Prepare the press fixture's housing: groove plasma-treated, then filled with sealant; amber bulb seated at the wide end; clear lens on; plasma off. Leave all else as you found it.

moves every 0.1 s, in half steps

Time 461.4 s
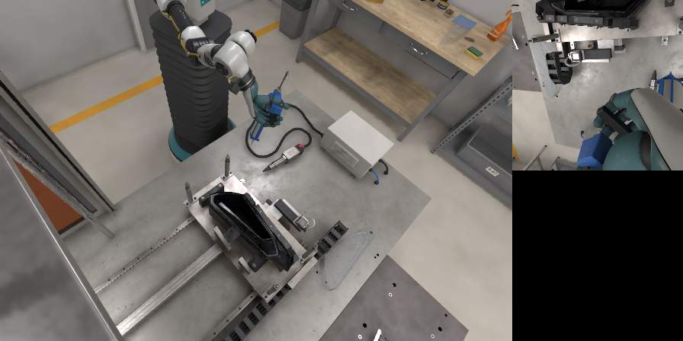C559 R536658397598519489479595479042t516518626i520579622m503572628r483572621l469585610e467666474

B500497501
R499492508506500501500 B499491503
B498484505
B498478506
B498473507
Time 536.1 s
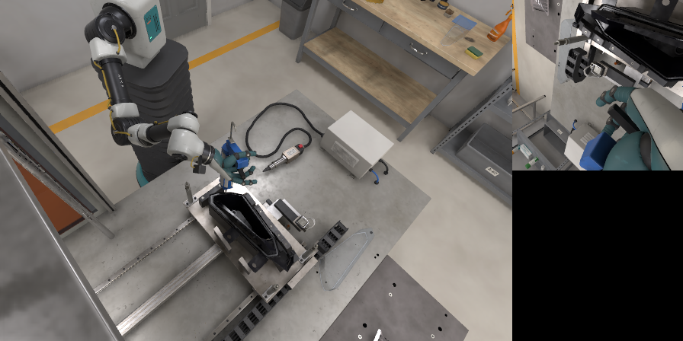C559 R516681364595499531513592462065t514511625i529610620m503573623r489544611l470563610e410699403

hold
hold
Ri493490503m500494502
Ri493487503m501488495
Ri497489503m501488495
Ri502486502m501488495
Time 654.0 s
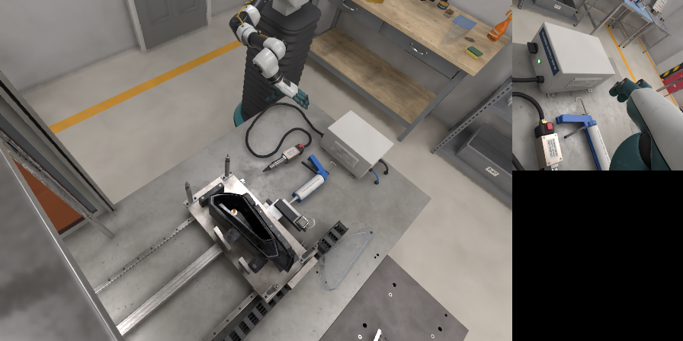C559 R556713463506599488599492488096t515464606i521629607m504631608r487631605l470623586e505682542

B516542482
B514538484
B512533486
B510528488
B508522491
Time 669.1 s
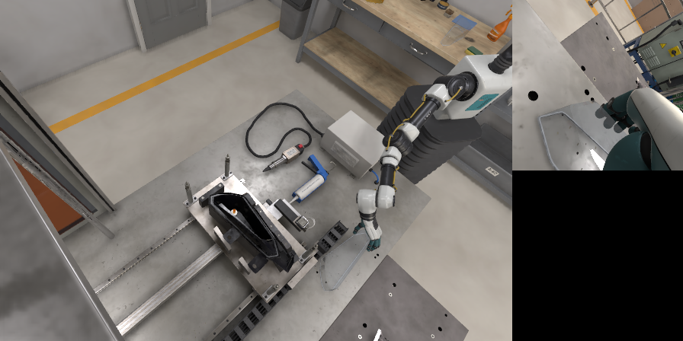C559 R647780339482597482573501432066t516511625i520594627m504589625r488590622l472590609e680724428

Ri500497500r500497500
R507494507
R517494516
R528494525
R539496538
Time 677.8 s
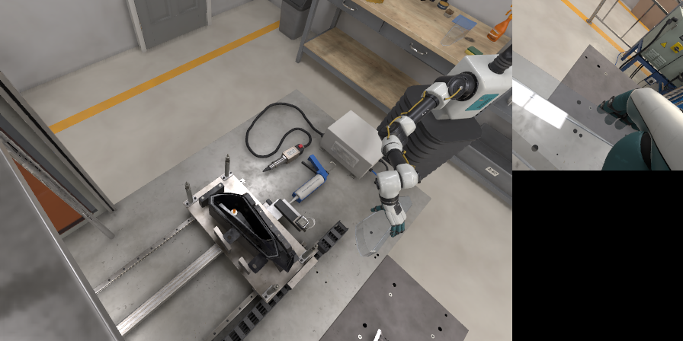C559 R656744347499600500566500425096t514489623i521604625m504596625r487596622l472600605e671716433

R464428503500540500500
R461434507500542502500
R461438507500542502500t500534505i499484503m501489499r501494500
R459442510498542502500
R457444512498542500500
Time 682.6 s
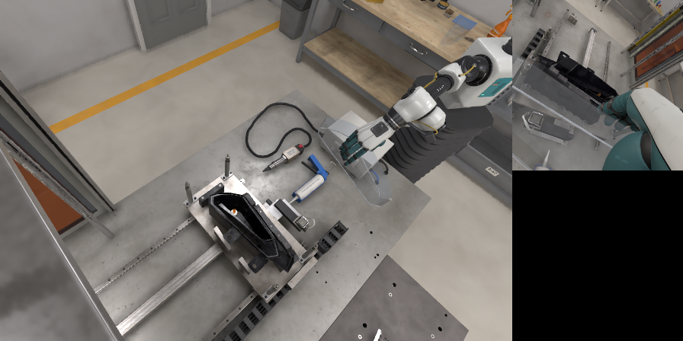C559 R603677376496600505413499450096t515486622i521602625m504594626r488595622l472597606e666679434

hold
hold
hold
Ri499486503m501491500r500495501
B498499501
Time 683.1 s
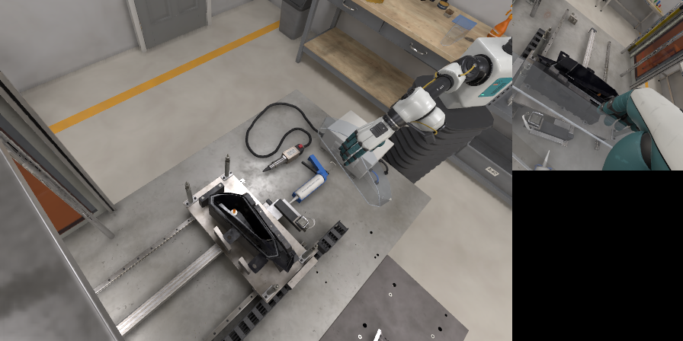C559 R603677376496600505413499450096t515486622i521602625m504594626r487595622l472597606e666679434

B495499502
B492498504
B489497505
B485495506
B482494508
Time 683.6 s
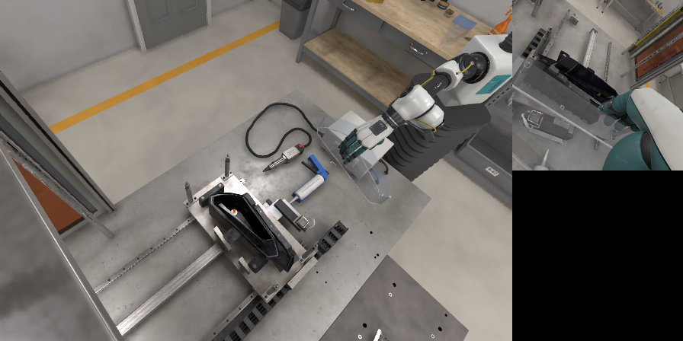C559 R602677378496600505414499449096t515486622i521602625m504594626r487594623l472597606e665679437

B479493510
B476493511
B472492512
B470491513
B467489514
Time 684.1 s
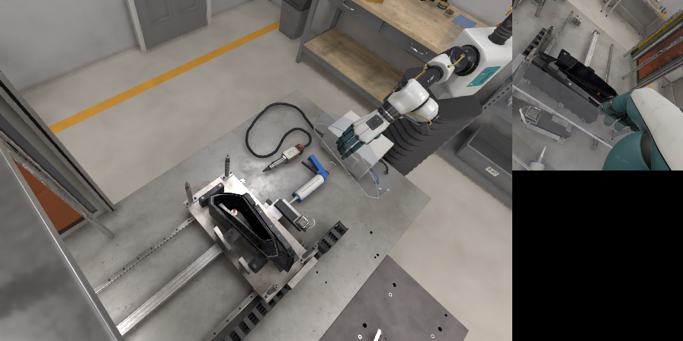C559 R601677383495600504416498445096t515486622i521602625m504594626r487594623l472597606e661679444

B464489516
B462488517
B460487518
B457486519
Rr501494501 B455486520
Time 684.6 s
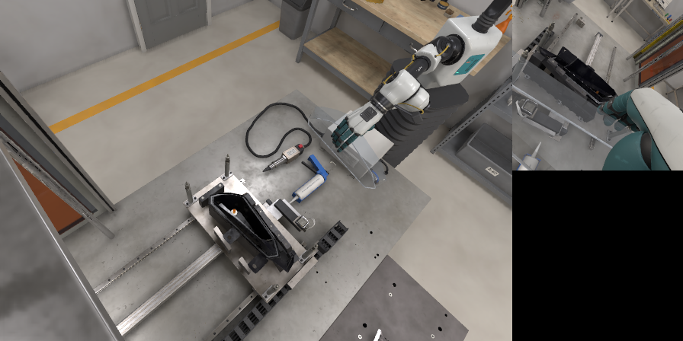C559 R598677391495600504420499440096t515486622i521602625m504594626r487594623l472597606e654679455

B453485521
B450484522
B448483523
Rr500496500 B447483524
B446483524
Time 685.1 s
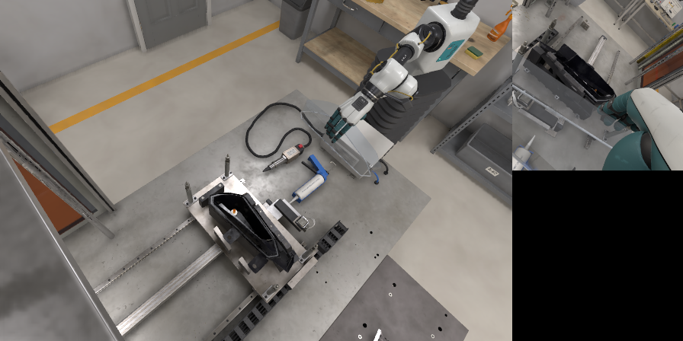C559 R594677400495600504424498434096t515486622i521602625m504594626r488594623l472597606e645679469

B444482525
B443481526
B443481526
B441481526
B441481526
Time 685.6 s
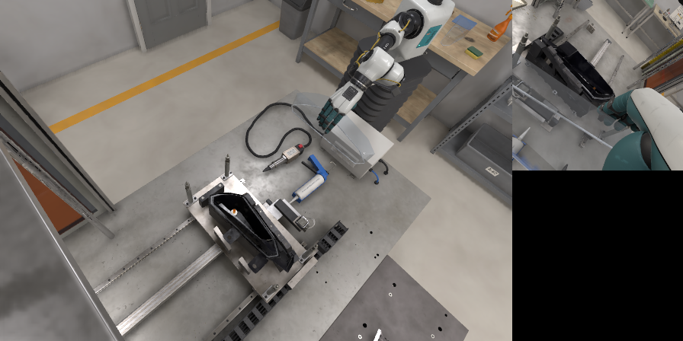C559 R588677410495600503431499428096t515486622i521602625m504594626r488595623l472597606e632679484

B440480527
B439480527
B439480527
B439481527
B439480528
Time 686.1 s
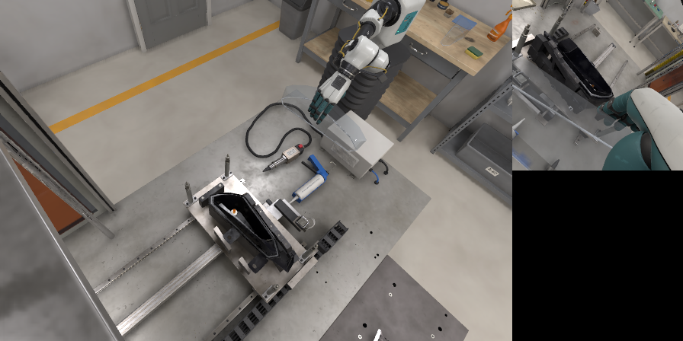C559 R580677422494600503439499421096t515486622i521602625m504594626r488595623l472597606e618679498

B440481527
B441481527
B441481526
B442481526
B443481525
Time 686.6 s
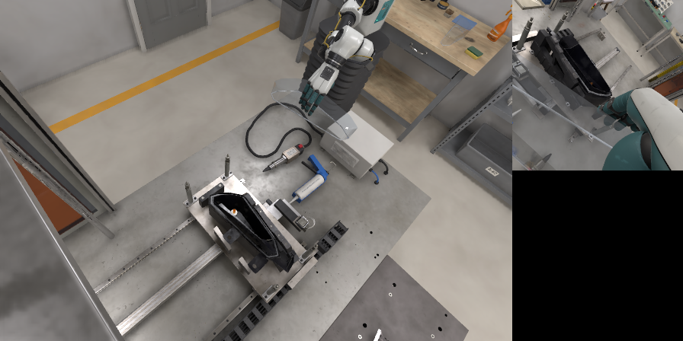C559 R572677431494600502447498415096t515486622i521602625m504594626r488595623l472597606e602679511

B444482525
B445482525
B447483524
B449483523
B450484522
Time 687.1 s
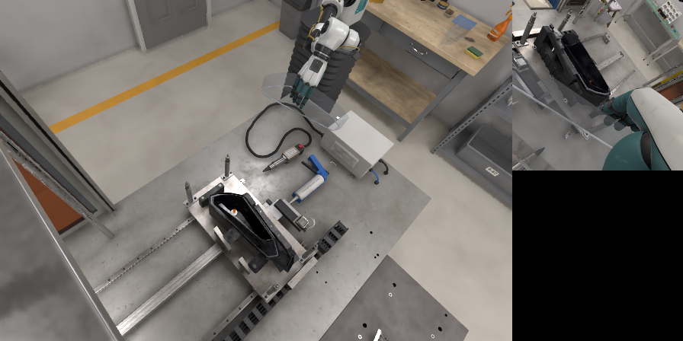C559 R564677439494600501454498411096t515486622i521602625m504594626r488595623l472597606e587679521

B453485521
B455486520
B457486519
B458487519
B461488517
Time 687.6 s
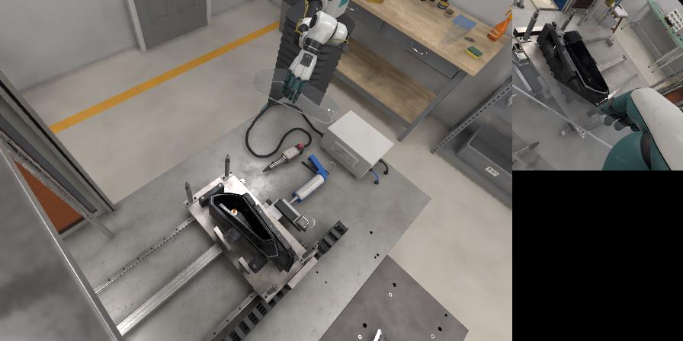C559 R558677444494600501460498408096t515486622i521602625m504594626r488595623l472597606e574679529

B464489516
B467489515
B469490514
B472491513
B475493511
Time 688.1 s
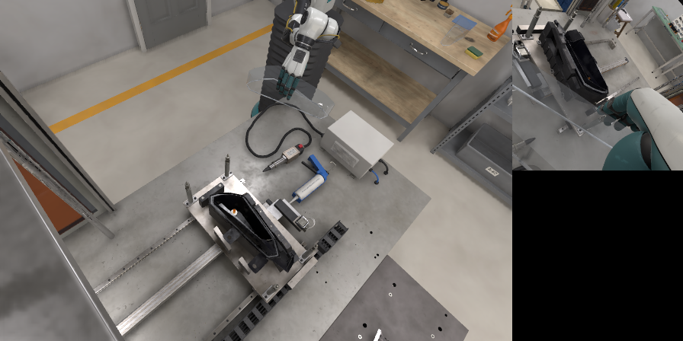C559 R551677449494600501465499406096t515486622i521602625m504594626r488595623l472597606e564679534

B478493510
B481494508
B485495507
B488497505
B491497504
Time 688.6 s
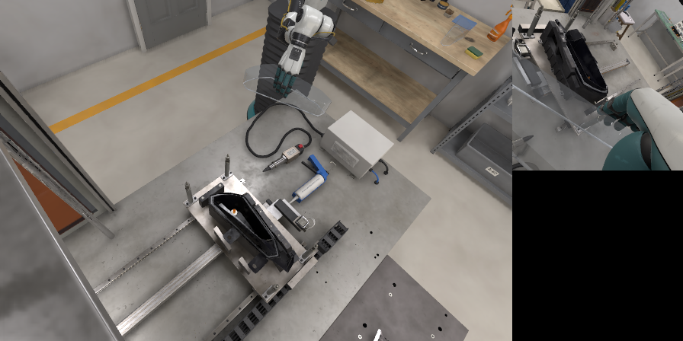C559 R549677451494600501467499405096t515486622i521602625m504594626r488595623l472597606e559679536

B494498502
hold
B499500501
B499498502
B497496503
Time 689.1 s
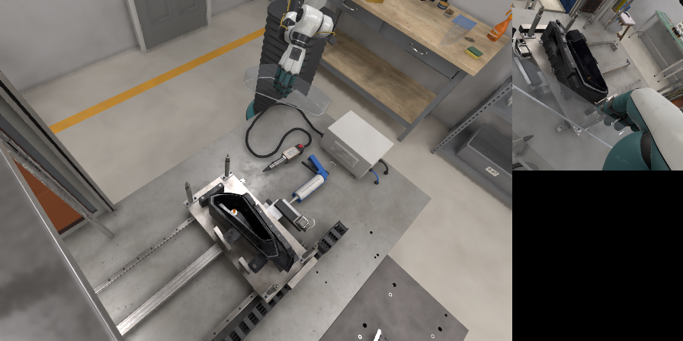C559 R549676451494600500468498405096t515486622i521602625m504594626r488595623l472597606e557679536

B496494503
B495493504
B494491505
B492489507
B491487508
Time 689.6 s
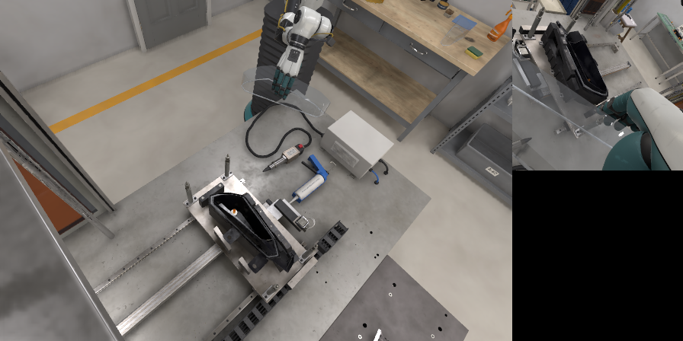C559 R547677448494600500470498405096t515486622i521602625m504594626r488595623l472597606e555679534

B490486509
B489485509
B487483511
B486481512
Rt500531505i500487503m500491500r500495501l501498501 B485479513
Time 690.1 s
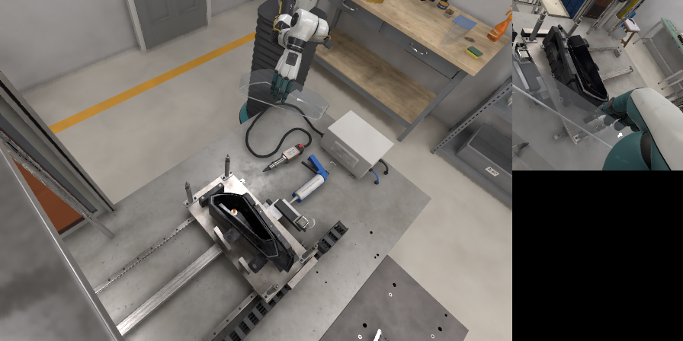C559 R545677443494600500473498404096t515486622i521602625m504594626r488595623l472597606e549679530

B485478513
B484477514
B483475515
Ri500488503r500496500l500499500 B481474516
B481473517
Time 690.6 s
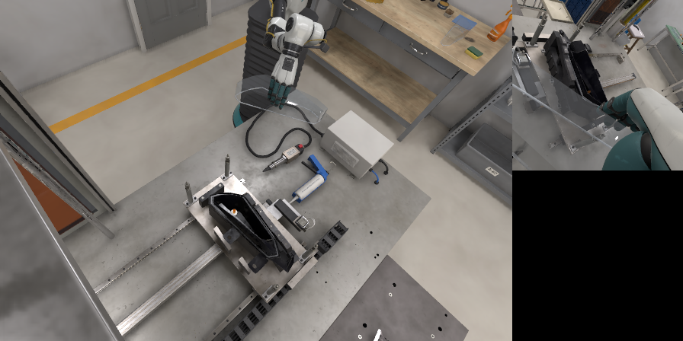C559 R542677436494600500479499402096t515487622i521602626m504594627r487594623l472596606e542679523

B480472517
B479470518
B478469519
R500496504 B478468520
B477467520
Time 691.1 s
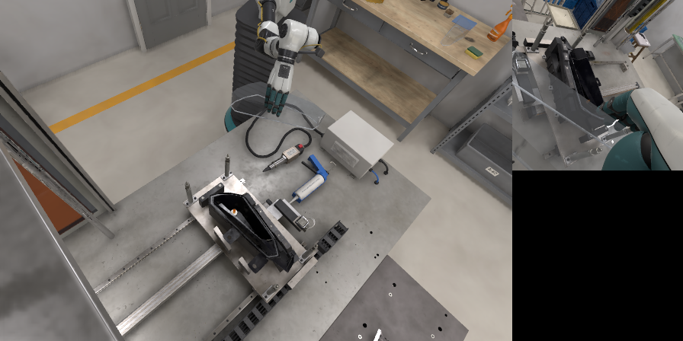C559 R538677427494600499485498401096t516487622i521602626m504594627r487594623l472596607e533679514

Rt497531505l500501500 B476467520
B476466521
B476465522
B475464522
Rt498530505l500498501 B474463522
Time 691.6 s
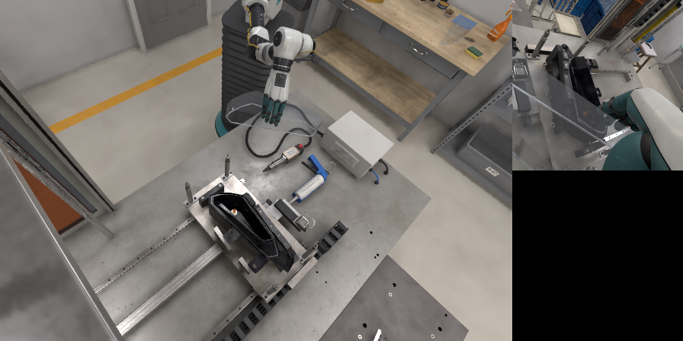C559 R535677416494600499493498400096t515487622i521602625m504595627r487595623l472597606e523679503

B474463522
B474463523
B474462523
B474462523
B474462523
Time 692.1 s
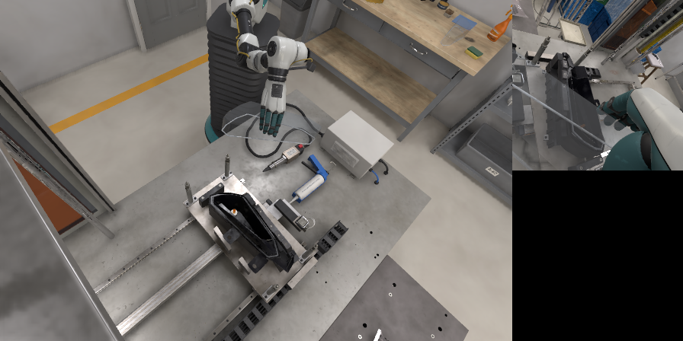C559 R532677406494600498500498400096t515487622i521602625m504595627r487595623l472597606e514679489

B473462524
B473461524
B473462523
B474462523
B474462523
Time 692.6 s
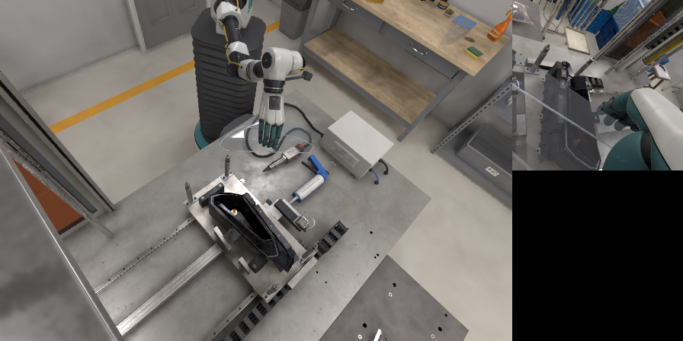C559 R531677392494600498509498400096t515487622i521602625m504595627r487595623l472597606e505679476

B473462523
B474463522
B474463523
B475464522
Rt499531505r501495500l499498501 B475465522
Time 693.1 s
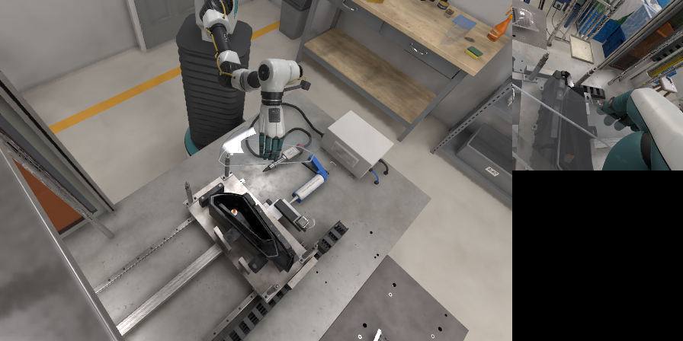C559 R530677380494600497517498402096t515487622i521602625m504595627r487595623l472597606e498679461

B476465521
B476465521
B477467520
B477467520
B478468520
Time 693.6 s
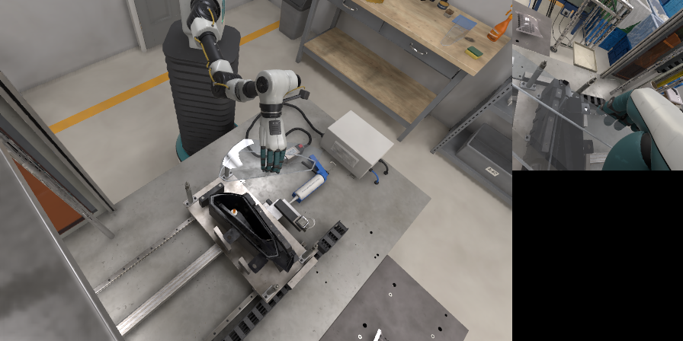C559 R530677370494600497524498403096t515487622i521602625m504595627r488595623l471597606e492679447

B479470519
B479471518
B480471517
B481473516
B482475516
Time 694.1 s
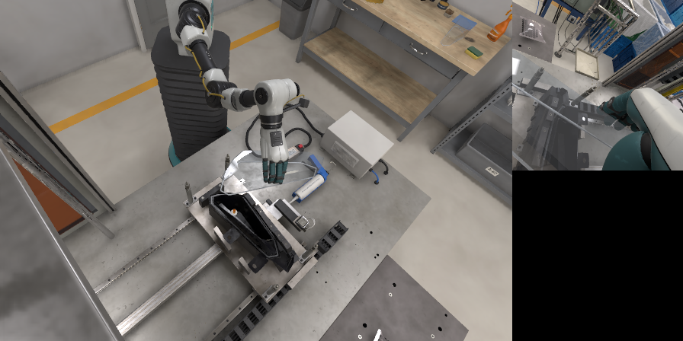C559 R531677360495600497530499405096t515487622i521602625m504595627r488595623l471597606e488679435

B483476515
B484477514
B485478513
B486480512
B487482511
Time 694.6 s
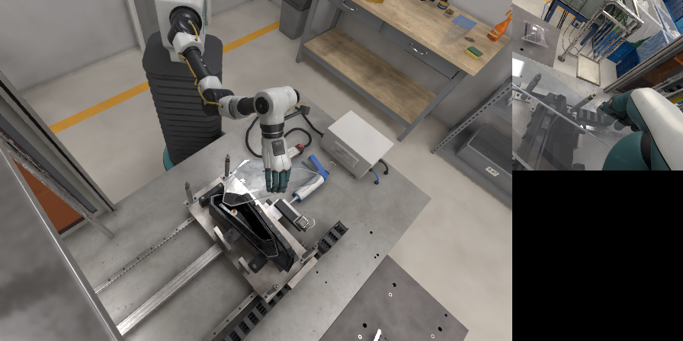C559 R532677354495600496535498406096t515487622i521602625m504595627r488595623l471597606e486679426

B488483511
B489484510
B490486509
B491488507
B492490506
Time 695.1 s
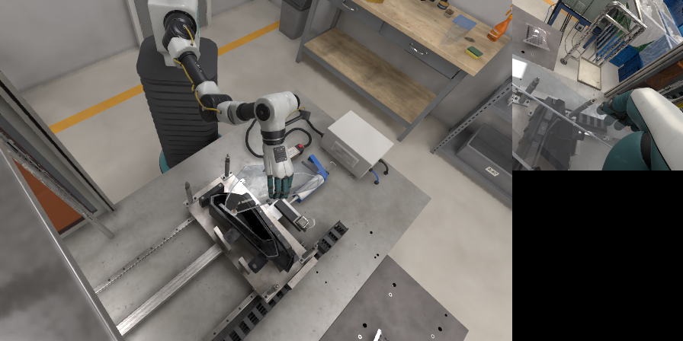C559 R533677348495600496538499407096t515487622i521602625m504595627r488595623l471597606e484679420

B493491505
B495493505
B497495504
B498497502
B498498501
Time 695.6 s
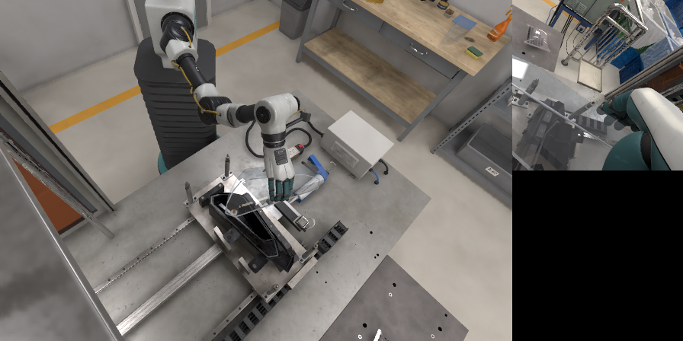C559 R534677347495600496539498408096t515487622i521602625m504595627r488595623l471597606e484679417

hold
Ri499488503r500495501l501498501
hold
hold
R492512501500516498500
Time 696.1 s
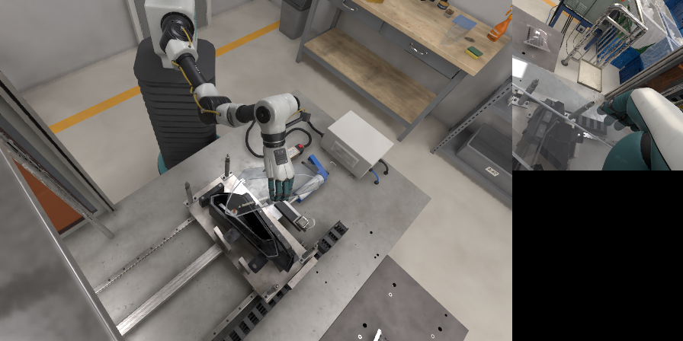C559 R534677347495600496539498408096t515487622i520602625m504595627r488595623l472597606e483679417

R484528497500532498500
R476540496500542498500
R474538496500544496500
R474538498498544496500
R476540498498542496500
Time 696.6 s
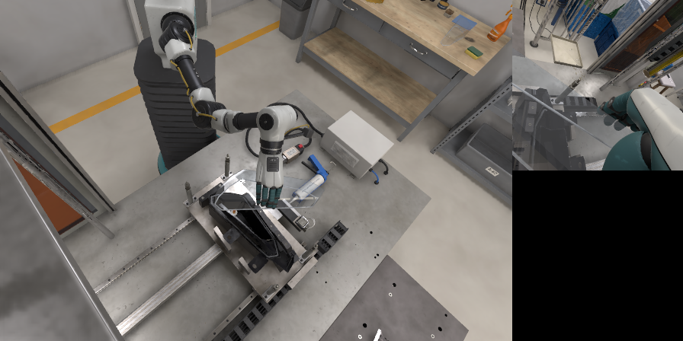C559 R529687345497600497505498400096t515487622i520602625m504595627r488595623l472597606e479684415

R476542498498542498500
R474542498500542498500
R472544499498544498500
R470544501498542498500
R468546501498544498500
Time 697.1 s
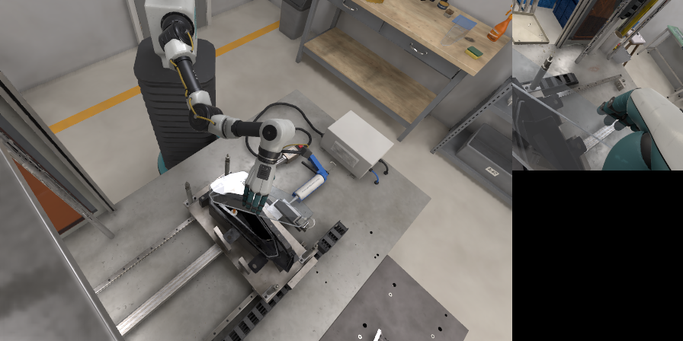C559 R524697344498600497474497404096t515487622i520602625m504595627r488595623l472597606e476688415

R468544501498542496500
R470546503498542496500
R468546503496542498500i500488503r500496500l499497501
R465548505498542498500
R467546505498540498500
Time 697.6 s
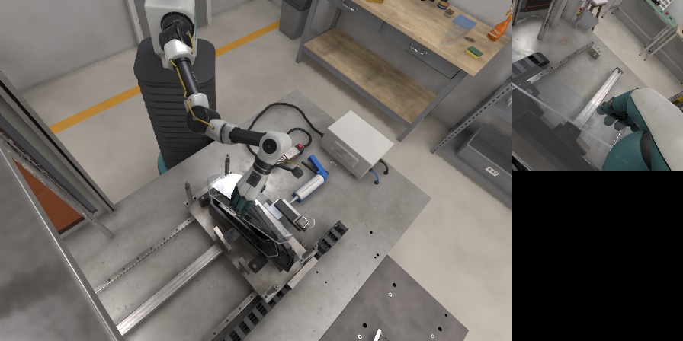C559 R517710344500600496439496421096t515487622i521602625m504595627r487595623l471596606e473691415

R478528504498528498500l500499500
R488510505
hold
hold
hold
R500522502498500502500
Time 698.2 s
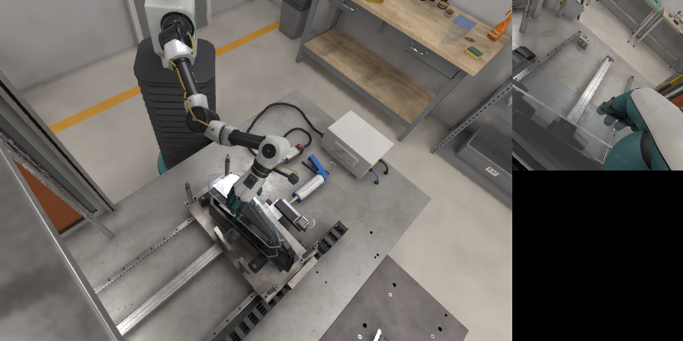C559 R515713344500600495432496426096t515487623i521602625m504595627r487595623l471597606e473693415

R502548500
R500558502498502502500
R498540502
R498530504
R498526504
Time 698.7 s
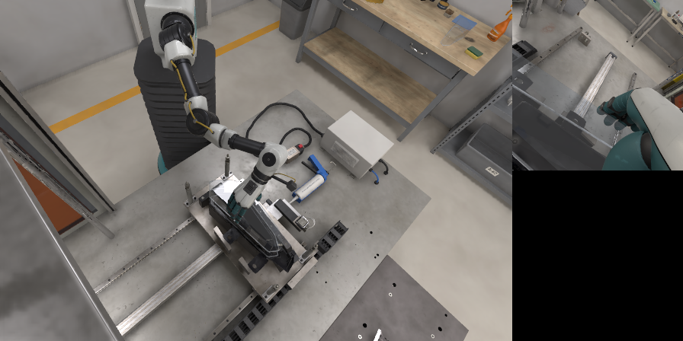C559 R515724343499600494432494427096t515487623i521602625m504595627r487595623l471597606e472697416

R495516506
hold
hold
hold
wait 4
R496496504502498500500
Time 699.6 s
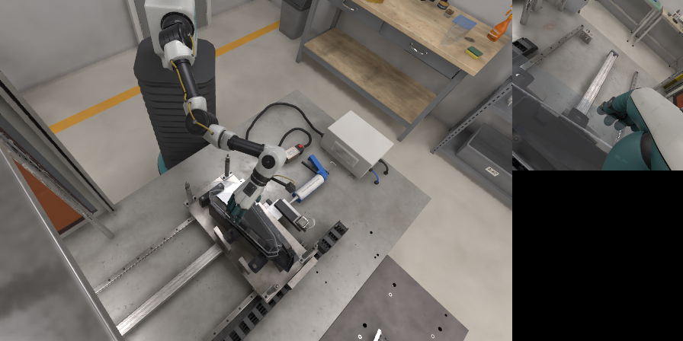C559 R515726343499600494432494427096t515487623i521602625m504595627r487595623l471597606e471698416

R496500504
R496506504504498500500
R495510506
R495510506
R496508504
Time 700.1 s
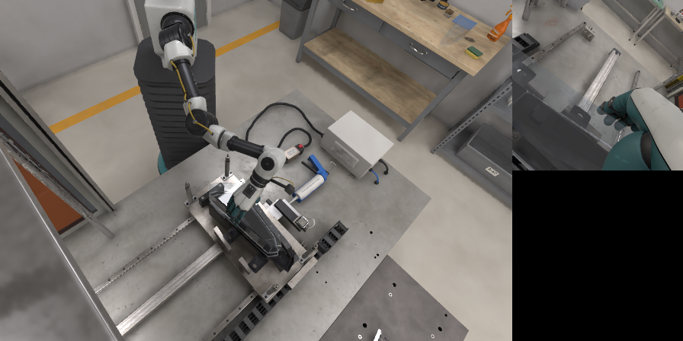C559 R515728343499600496432496426096t515487623i520603625m504595627r487595623l471596606e471698416

R496508504
R497508506
R495508506
R496508504
R496510504
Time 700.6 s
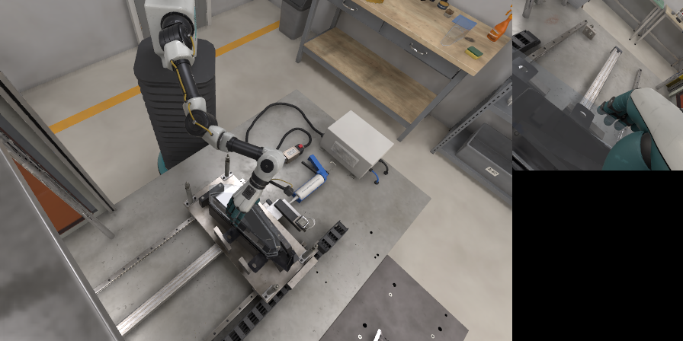C559 R515731343499600496432496426096t515487623i520603625m504595627r487595623l471596606e471699416

R498508504
R497506506
hold
hold
hold
hold
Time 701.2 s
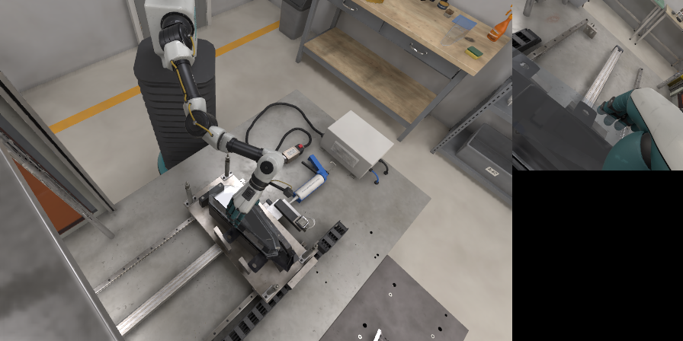C559 R515734343499600496432496426096t515487623i521603625m504595627r487595623l471596606e471700417

R495498506502500498500
R495500506t498530505i500488503l500498501
R495502506
R495502506
R495504506
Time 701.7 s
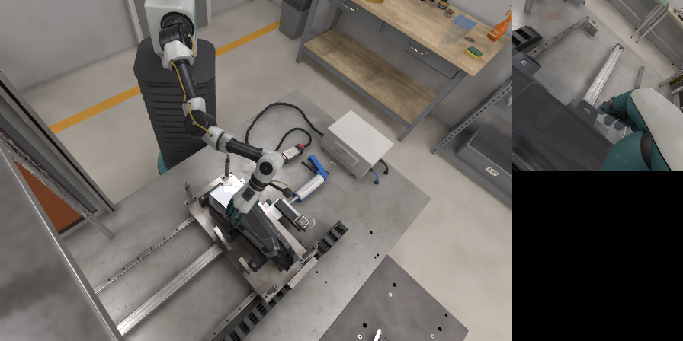C559 R515735343499600497432497426096t515487623i521603625m504595627r487595623l471597606e470700417

R495504506
R497504506
R497504506
R498504504
R498506504
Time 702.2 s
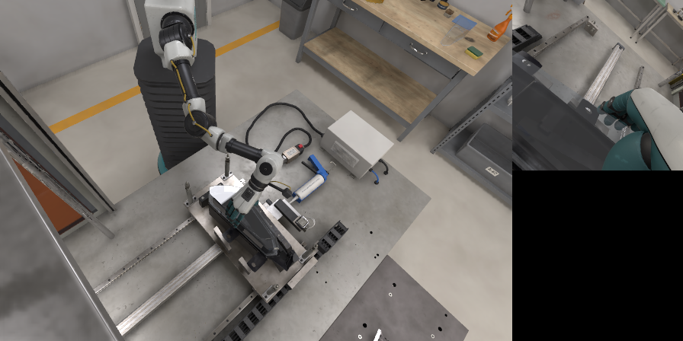C559 R515736344499600496432497426096t515487623i521603625m504595627r487596623l472597606e470700417

R498510504
R498512504
R498496504500500500500
hold
hold
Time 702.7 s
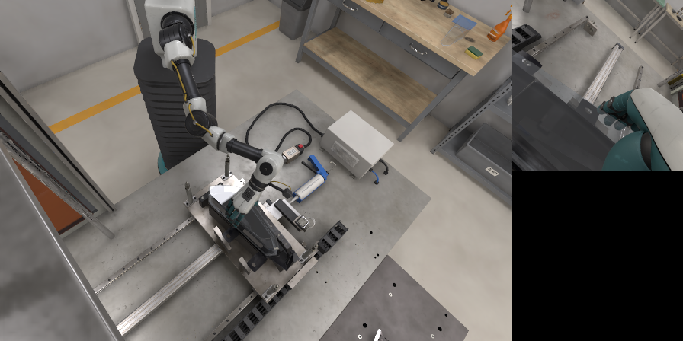C559 R515736344498600497432496427096t515487623i521603625m504595627r487596623l472597606e471700417

R498498504500500498500
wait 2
R498496504
R498494504
R500494502
R502492502500502498500
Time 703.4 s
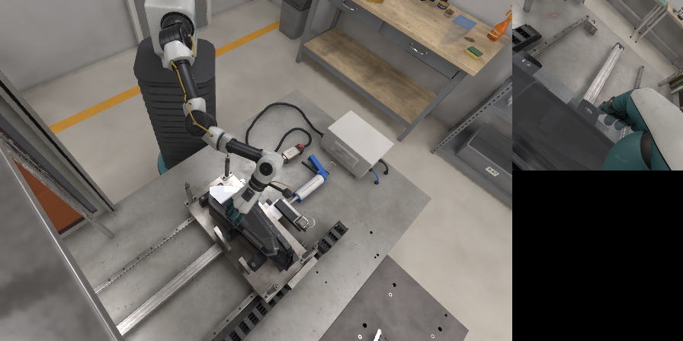C559 R515736344499600497432497427096t515487623i521603625m504595627r487596623l472597606e470700417

R502494500
R502494500
hold
R500494504498500500500
hold
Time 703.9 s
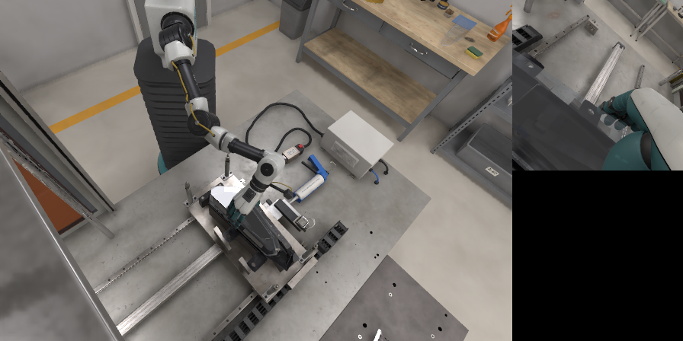C559 R516735343500600497432497427096t515487623i521603625m504595627r487596623l471597606e473700418

hold
R496494504
R496496504
R496498504
R496500504
R496500504
R495500506
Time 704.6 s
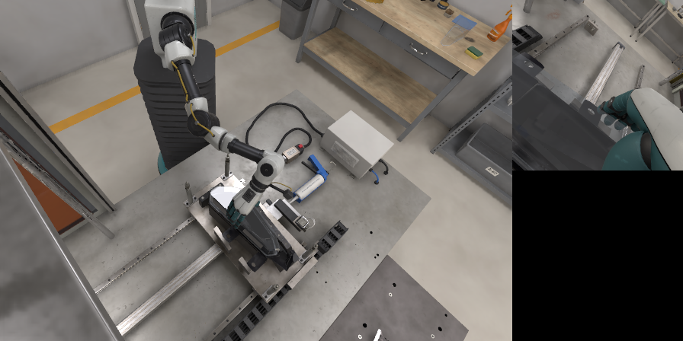C559 R515736343499600496432497427096t515487623i521603625m504595627r487596623l471597606e473700418

R495500506
R495500506
R496502504
R498504504
R498506504500502502500
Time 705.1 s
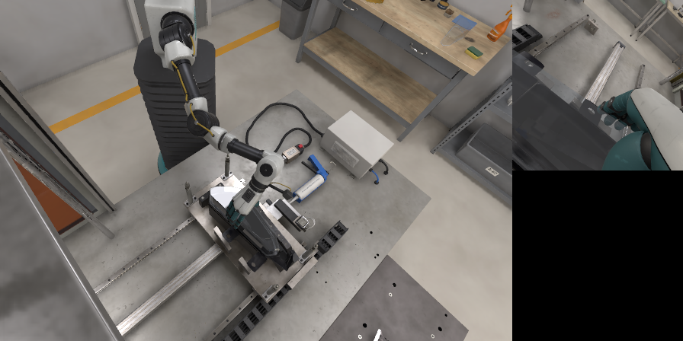C559 R515736343500600496431497427096t515487623i521603625m504595627r487596623l471597606e472701418

hold
hold
R498496504500500500500i500489503l500496502
hold
hold
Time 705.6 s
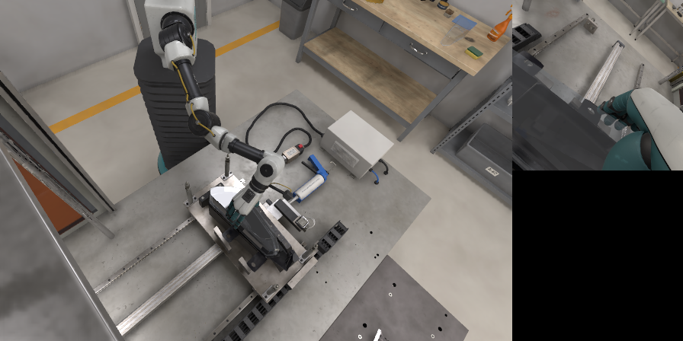C559 R515736343499600497431498428096t514487622i521603625m504595627r487596623l471597606e473700418

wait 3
R498498504t499521504i499492502m501493499r501497500l500497501
Rt500506502i500498501m500498500r500499500l500499500
Rt500499499i500501500m500501500r500501500l500501499
R497498506t500497498i500503499m500504500r500503500
Rt500496497i500508496m500507500r500506500l500503499
